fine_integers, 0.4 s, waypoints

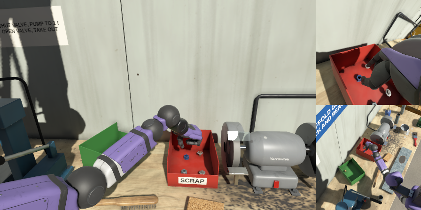R 663 -451 84, 27 12 -96, 50 -87 4, 17, tips 15 22 122, 15 72 123, 6 36 87, -9 31 78, -18 32 70. Camera -98 -435 570, 92 12 -37, 12 -99 -5
66327,-45123,8423,-29590,-8005,-4567,1672,1480,2249,12203,1495,7234,12296,609,3608,8687,-902,3103,7797,-1834,3177,6993

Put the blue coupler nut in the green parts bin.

67218,-44637,1496,-29409,-7887,-4179,1689,1462,2230,12203,1480,7230,12293,616,3585,8705,-915,3095,7746,-1787,3195,7044
